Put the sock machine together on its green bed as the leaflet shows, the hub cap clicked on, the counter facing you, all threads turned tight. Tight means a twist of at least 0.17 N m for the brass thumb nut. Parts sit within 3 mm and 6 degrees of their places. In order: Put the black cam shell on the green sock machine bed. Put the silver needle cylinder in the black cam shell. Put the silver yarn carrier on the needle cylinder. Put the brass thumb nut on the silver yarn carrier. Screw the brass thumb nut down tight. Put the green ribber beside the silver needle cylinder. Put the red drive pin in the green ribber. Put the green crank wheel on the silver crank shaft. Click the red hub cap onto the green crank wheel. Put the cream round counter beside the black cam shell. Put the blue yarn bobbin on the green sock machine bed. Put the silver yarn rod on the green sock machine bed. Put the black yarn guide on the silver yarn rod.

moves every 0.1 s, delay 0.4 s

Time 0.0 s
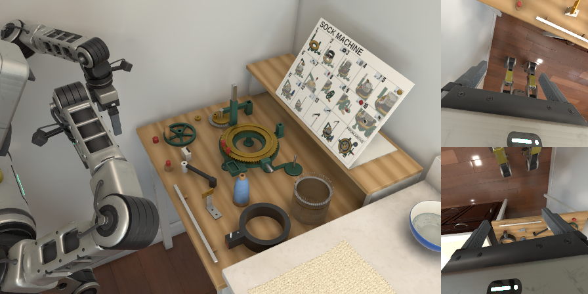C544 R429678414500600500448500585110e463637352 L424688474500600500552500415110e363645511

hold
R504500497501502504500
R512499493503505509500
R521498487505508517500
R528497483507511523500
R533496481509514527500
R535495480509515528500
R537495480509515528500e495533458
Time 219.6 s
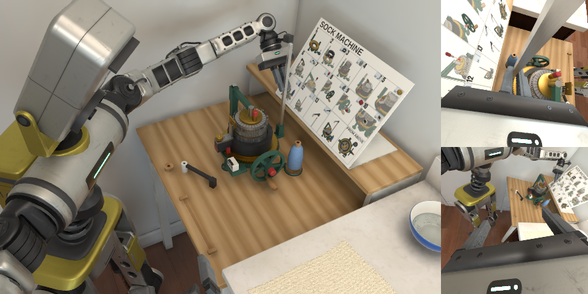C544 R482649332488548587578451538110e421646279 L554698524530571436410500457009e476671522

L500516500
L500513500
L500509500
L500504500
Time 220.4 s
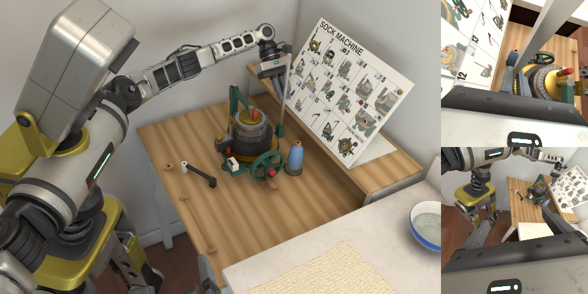C544 R482649331488548587578451538110e421647279 L554707524531571436410500457009e475673522

hold
hold
L500499500
hold
hold
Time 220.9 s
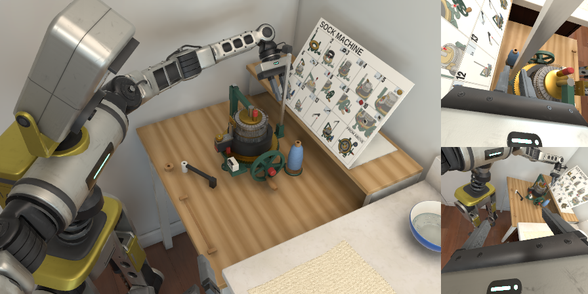C544 R482649332488548587578451538110e421647279 L554707524530571436410500457021e475673522

hold
hold
hold
Le501506497
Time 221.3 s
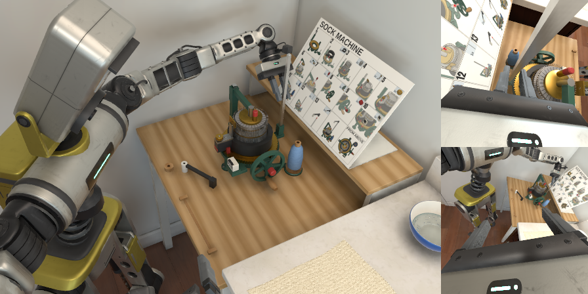C544 R482649331488548587578451538110e421647279 L554707524530571436410500457021e475673522

Le502509495
Le503509494
Le504508494
Le505509493
hold
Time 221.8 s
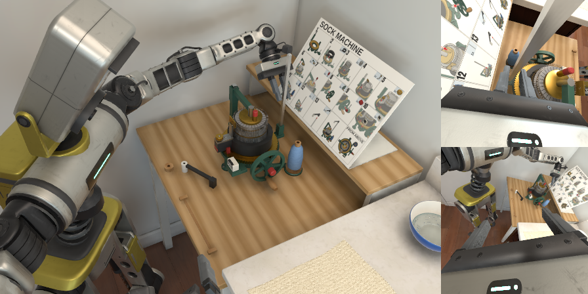C544 R482649332488548587578451538110e421647279 L554707524530571436410500457021e476674522

hold
hold
L496491507
L492483514
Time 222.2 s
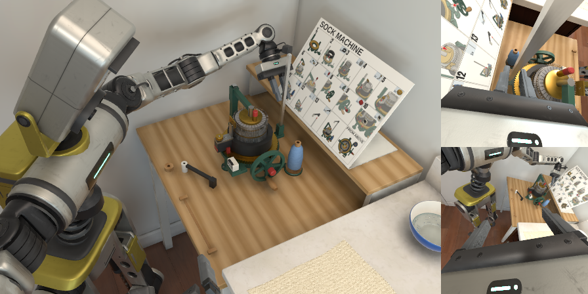C544 R482649332488548587578451538110e421647279 L554707524530571436410500457021e478678519

L489479515501500500500
L488479511502500500500
L486480500504500501500e486504507
L482482488506500503500e479512508
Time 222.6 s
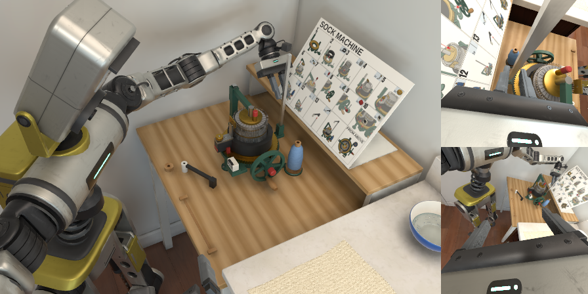C544 R482649331488548587578451538110e421647279 L553705526530571436410500457021e478677519

L480484482508501503507
L475488475511502505500
L469492466514504507500e477511506
L469498457515505507500e476503508
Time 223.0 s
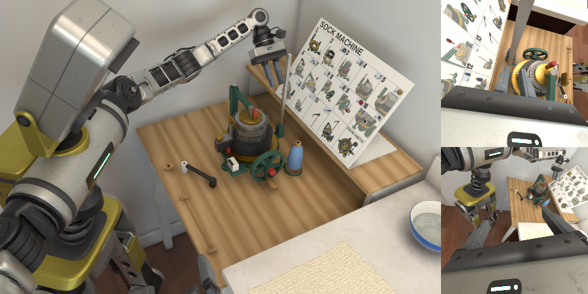C544 R482649332488548587578451538110e421647279 L547696528530574440410501457021e475675522

L473505451514506505500e477496509
L478511446511507503500e481493508
L482515444507506501500e489499503
L485519444505505499500e495506499
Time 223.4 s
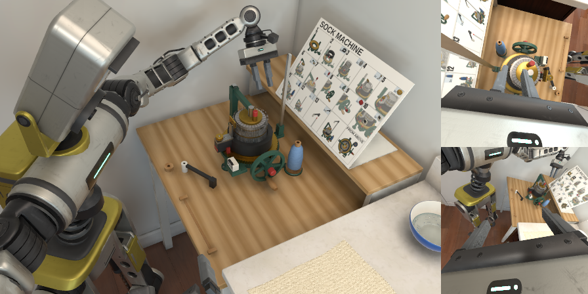C544 R482649332488548587578451538110e421647279 L535691516522586454408502460028e464680526

L487524445503504498500e497508498
L487528447501503498500e498506498
L487532450500503499500
L486536453500503500500
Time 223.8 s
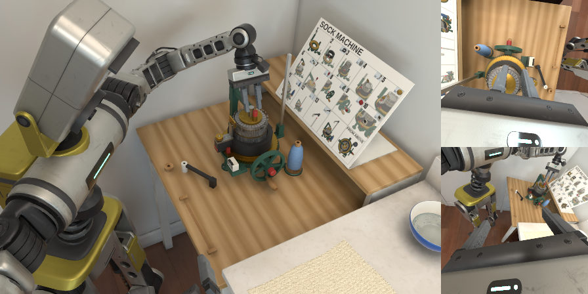C544 R482649331488548587578451538110e421647279 L526696493516593468405506469028e456679529

L485539455500503500500
L484542458501503501500
L483545462501503503500e513519489
L483545465501503504500e511535482
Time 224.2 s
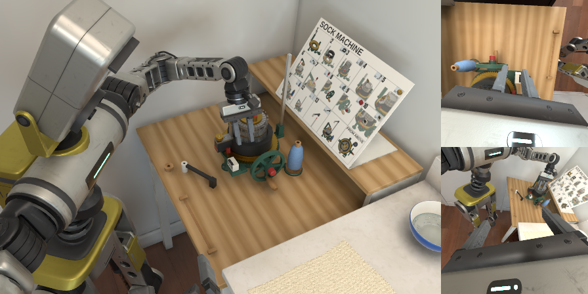C544 R482649332488548587578451538110e421646279 L519709470517594470404509473028e455681528

L483543467501502503500e506539479
L486534474501502502500
L490524481500502502500
L495514490
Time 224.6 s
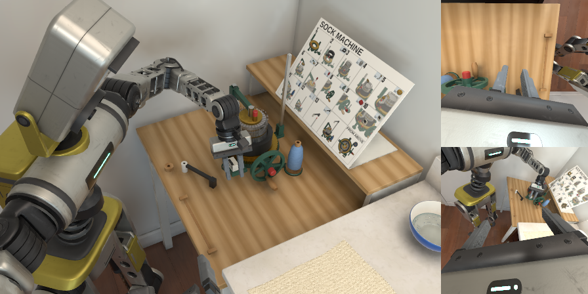C544 R482649331488548587578451538110e421646279 L511728453512595472403506478028e459683526

L498506496
hold
hold
hold
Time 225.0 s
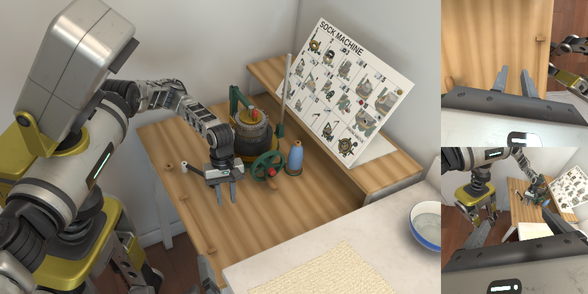C544 R482649331488548587578451538110e421647279 L506741443508596472402503481028e461697518

B500500505
B500500518
L500500501 B500500535
B500500550
R501500502 L500500501 B500500561
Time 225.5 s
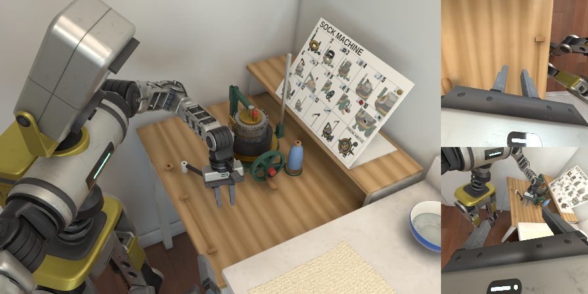C544 R482649332488548587578451538110e421647279 L505742443508596472402503481028e461698517

B500500565
B500500565
L499500500 B500500559
B500500548
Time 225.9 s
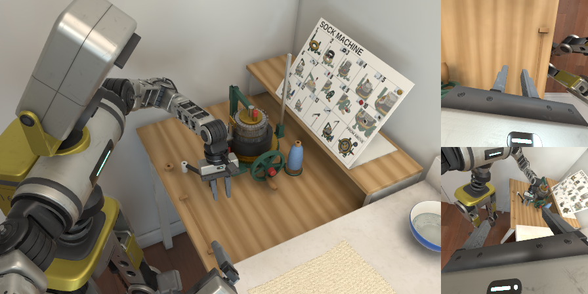C544 R489649339480548585574451546110e434647281 L502742452511596473404503471028e450698522

R500500499 B500500533
L501500499 B500500517
hold
R499500499
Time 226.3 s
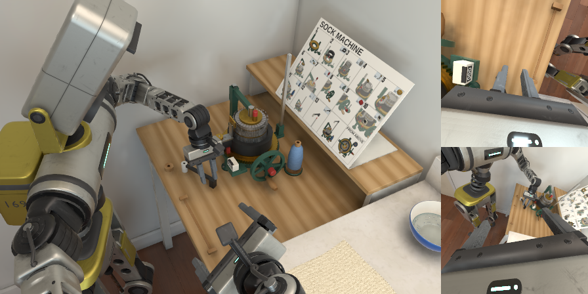C544 R502649356463548580564451559110e458647288 L492742469516596476412503453028e427698527

R499500499
hold
hold
L504507501505496498500
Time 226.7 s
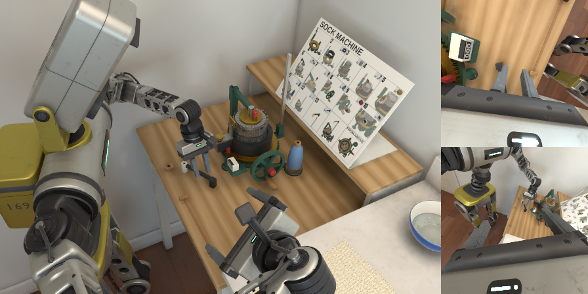C544 R505649361458548577560451563110e466647291 L488742473518596477415503448028e420698528

L507513502510492496500
L503510500509486502500
L497506500504481508500
L493506516498480506500
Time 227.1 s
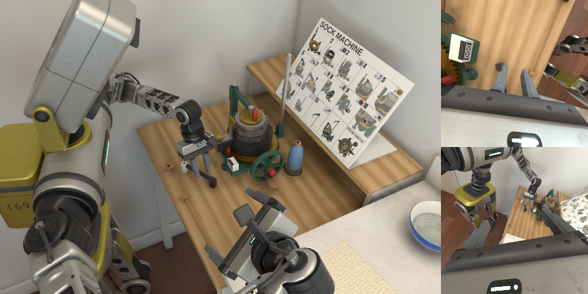C544 R505649361458548577560451563110e466647291 L488742473517596477415503448028e420698528

L492508533494482501500
L493508533493489498500
L495506523494496497500
L498504511497499498500
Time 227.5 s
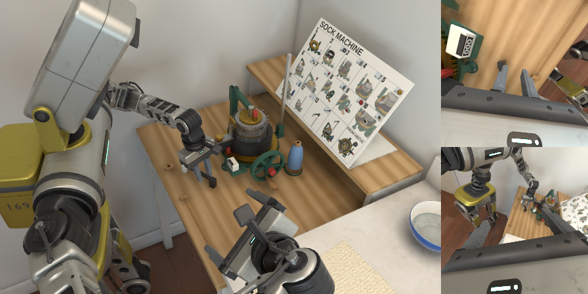C544 R505649361458548577560451563110e466647291 L489746474518598491427507432028e424704523

L500501503
L500500501500500500500
hold
L500500500
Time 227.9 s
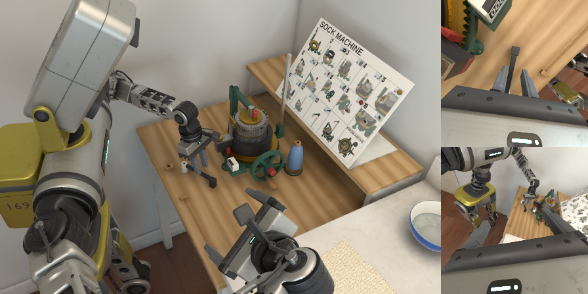C544 R505649361458548577560451563110e466647291 L486750486520597485440500420028e412695529

hold
hold
hold
hold
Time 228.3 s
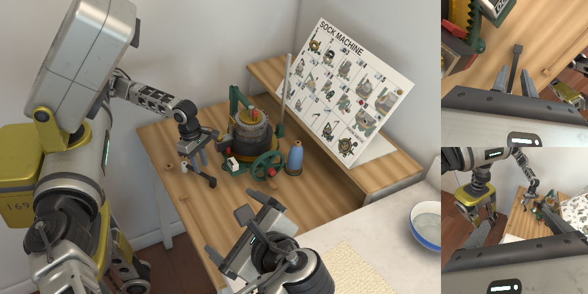C544 R505649361458548577560451563110e466647291 L486750487521597485440500420028e411694530

L501500499
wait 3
L500507500
L501515499
L502517498
L502515499
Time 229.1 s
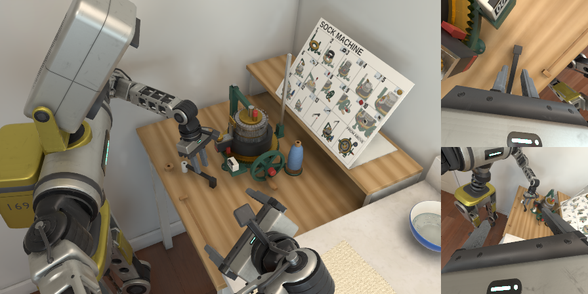C544 R505649361458548577560451563110e466647291 L486750487521597485440500420028e412695530

L501514499
L501512499
L501507499
hold
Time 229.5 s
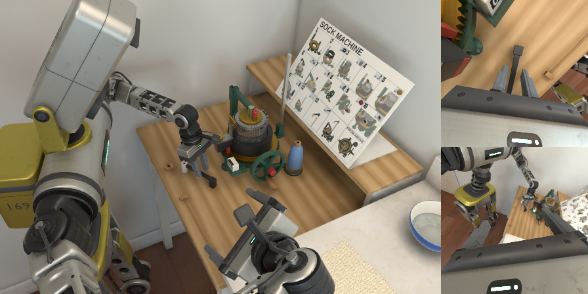C544 R505649361458548577560451563110e466647291 L487755486521597485440500420028e412697528

L500500500
L500500500500499500472
hold
L500500500
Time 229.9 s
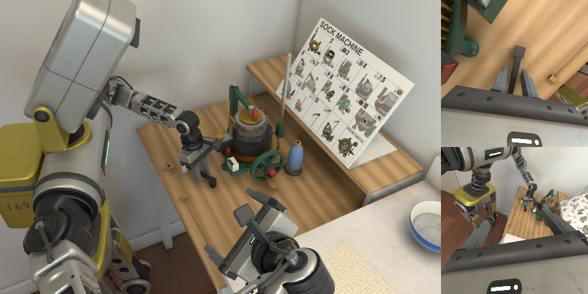C544 R505649361458548577560451563110e466647291 L487760486521597485440500420028e412700526

hold
hold
hold
L501488500e500498501
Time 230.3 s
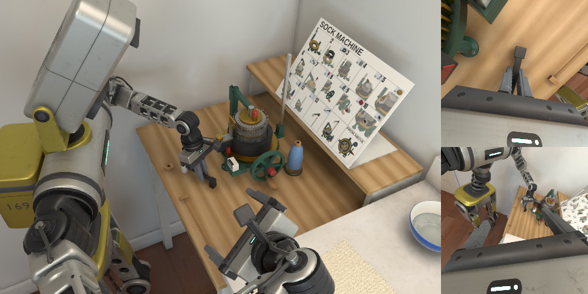C544 R505649361458548577560451563110e466647291 L487760486521597485441500419011e412700526

L502475500499499500500e502495504
L507463498497497501500
L512455495495494502500
L516448494494492503500
L518444494493491503500
L519443494493491503500
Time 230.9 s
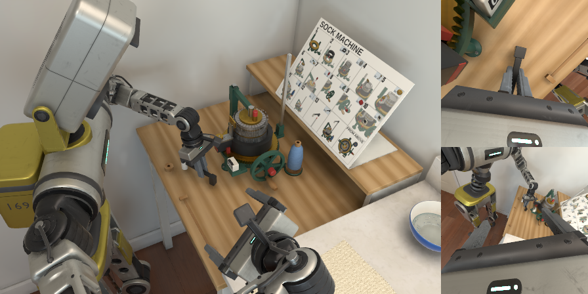C544 R505649361458548577560451563110e466647291 L488755486521597484441500419011e412699527

L522444495493490503500
L525445497493490502500e539481504
L528447499494489502500e538470508
L531448502494487502500e537465506
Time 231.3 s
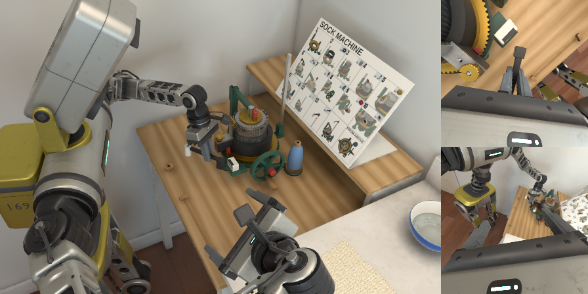C544 R505649361458548577560451563110e466647291 L494732483520596478451490413011e422697529

L534450505494486502500e536466502
L538452508495485502500e535467498
L540455511497484502500e533468495
L542458515498482501500e531464493
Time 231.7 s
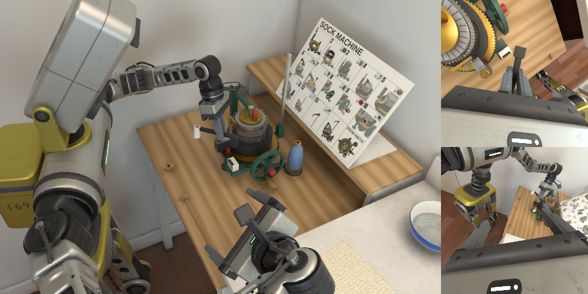C544 R505649361458548577560451563110e466647291 L505708482519594472466480408011e439690530

L543460520499481500500e527467491
L543462526501480500500e527464488
L541464530503480501500e525465485
L536465536505480501500
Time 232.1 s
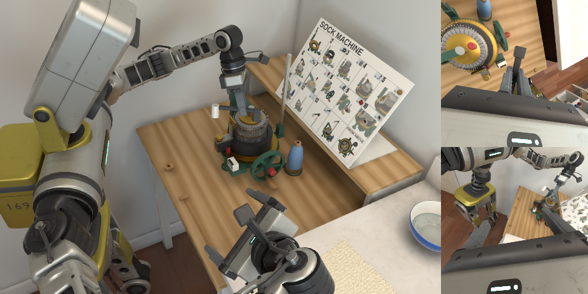C544 R505649361458548577560451563110e466647291 L521687485522593470488472405011e455675528

L530466542508481501500
L521467548511485502500
L513468551514489503500
L506474547514493504500
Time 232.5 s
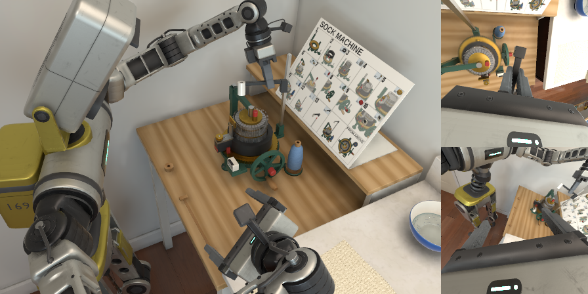C544 R505649361458548577560451563110e466647291 L539670495527594478517472405011e467659523

L501481539513496503500
L499496525509499502500
L500508511505500501500
L501509504
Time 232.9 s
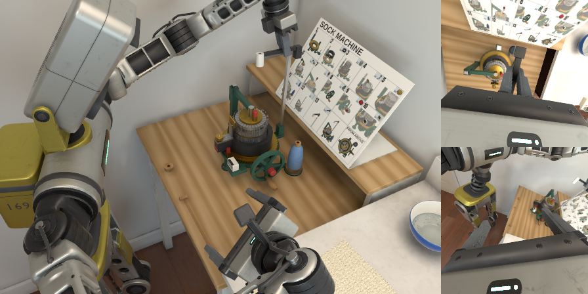C544 R505649361458548577560451563110e466647291 L549656515526596497540487409011e475643513

L500503501
hold
hold
hold
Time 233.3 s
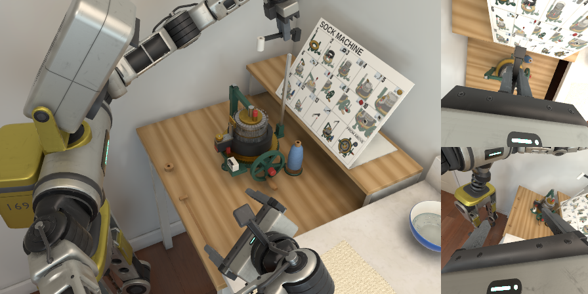C544 R505649361458548577560451563110e466647291 L549653526523597511543500410011e476637509

hold
hold
L496506493
L492513486
L490514486
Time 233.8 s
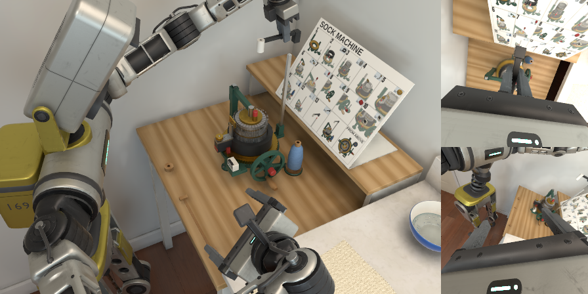C544 R505649361458548577560451563110e466647291 L549654526523597511543500410011e476638510

L491512488
L495509492
L499508497
L500507500499500500500
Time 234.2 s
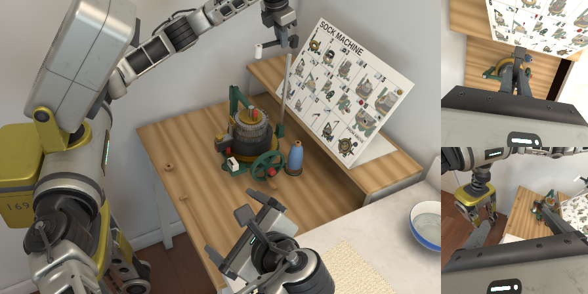C544 R505649361458548577560451563110e466647291 L547657522523597512543500410011e474642513

L500506500
hold
hold
hold
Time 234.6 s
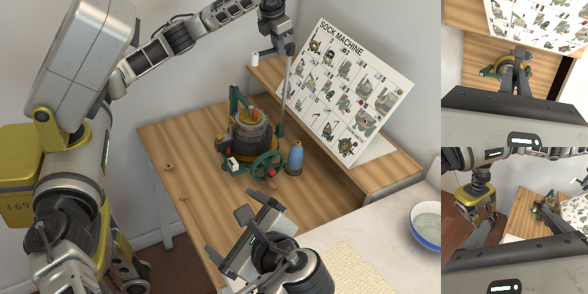C544 R505649361458548577560451563110e466647291 L545661520523597511543500410011e472647517

L500507500500499500500
L500514499e496506505
L500514499500499500500
L500510500
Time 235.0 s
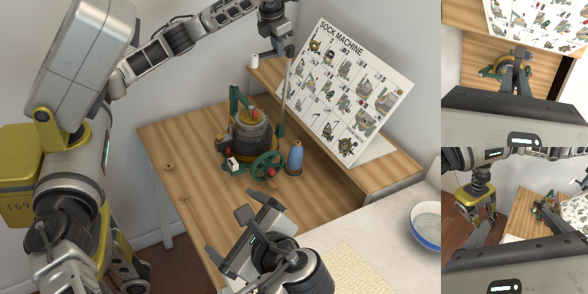C544 R505649361458548577560451563110e466647291 L545662520523597511543499410011e472648517

L500505500
L500501500
hold
hold
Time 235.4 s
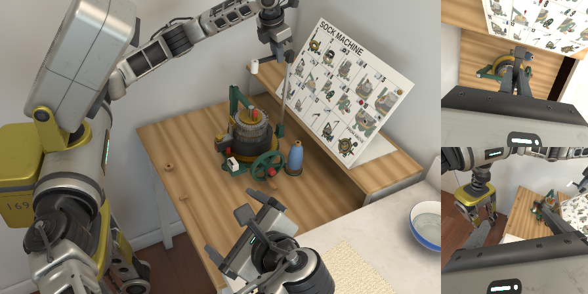C544 R505649361458548577560451563110e466646291 L545667519523597511545500411011e471650519

L500501500500500501512
hold
hold
hold
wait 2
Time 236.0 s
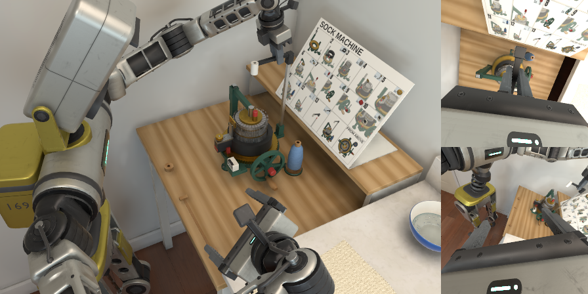C544 R505649361458548577560451563110e466646291 L545668519523597511545500411023e470651519

hold
Le495492503
hold
Le495490503
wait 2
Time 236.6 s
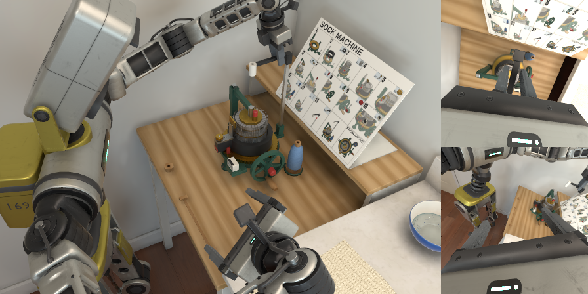C544 R505649361458548577560451563110e466646291 L545668519523597511545500411023e470651519

hold
L499491499
L498480499
L498474500500499498500
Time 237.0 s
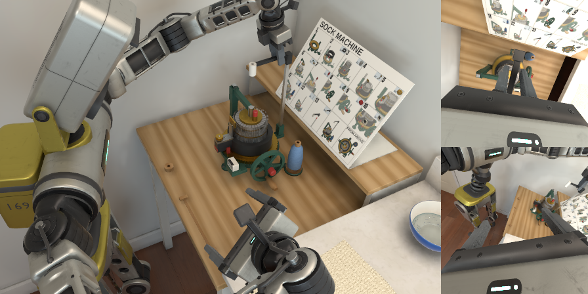C544 R505649361458548577560451563110e466647291 L545668519523597511545500411023e469647520

L501474504500496496500
L509472515499492491500
L517470525499488485540e497486498
L519469529499489481540e492488503
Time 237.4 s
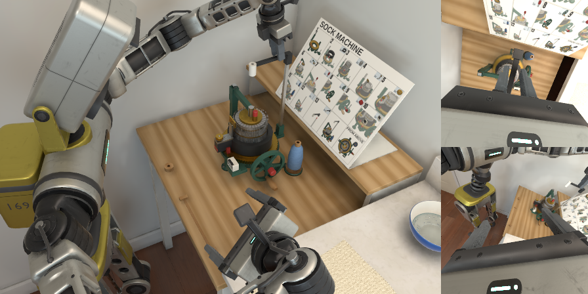C544 R505649361458548577560451563110e466647291 L545662519523597511545500411023e469645519

L517470528500492480540e491494506
L512476522500494484519
L507484514499495489500
L504491507499497494500
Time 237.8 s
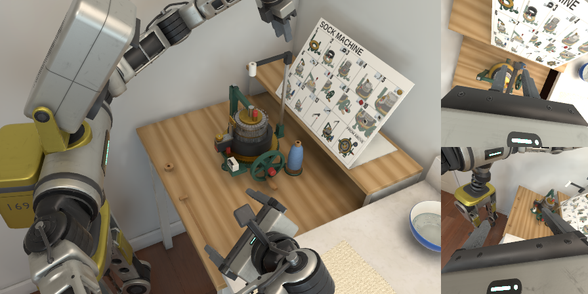C544 R505649361458548577560451563110e466647291 L550650527537592514556490417047e469639518

hold
hold
hold
hold
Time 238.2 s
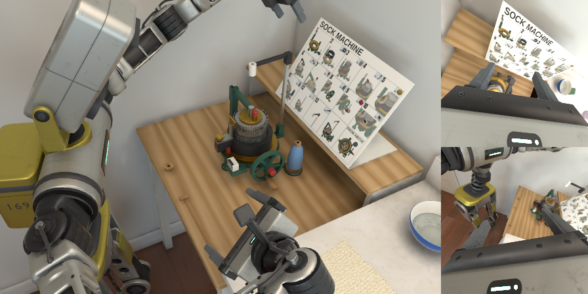C544 R505649361458548577560451563110e466647291 L554641535554583516559476423080e466637520

hold
hold
hold
hold
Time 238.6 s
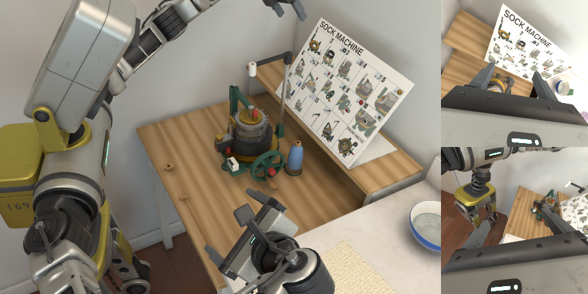C544 R505649361458548577560451563110e466647291 L555640535555582516559476423080e466637520

hold
hold
hold
hold
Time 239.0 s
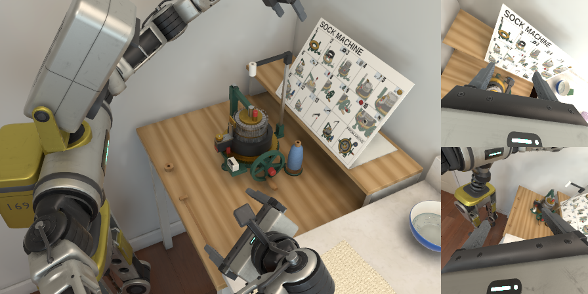C544 R505649361458548577560451563110e466647291 L555640535555582516559476423080e466637520

hold
hold
hold
hold
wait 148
done
